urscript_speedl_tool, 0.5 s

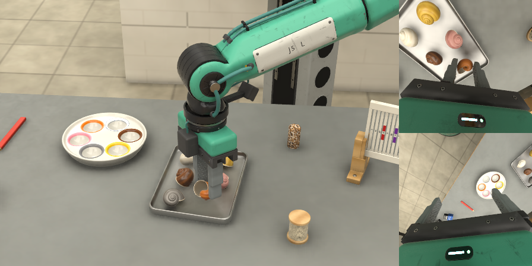R -187 447 1181, 0 100 0, 64 0 -77, 110. L 9 690 850, 2 100 -3, 50 -4 -87, 34. Camera 734, 0 57 82, 100 1 0

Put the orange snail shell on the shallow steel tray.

speedl(in_tool([0.000, 0.000, 0.000, 0.00, 0.00, 0.00]), a=5) # right
rq_move(0) # right
speedl(in_tool([0.000, -0.001, 0.026, 0.00, 0.00, 0.00]), a=5) # left
rq_move(178) # left
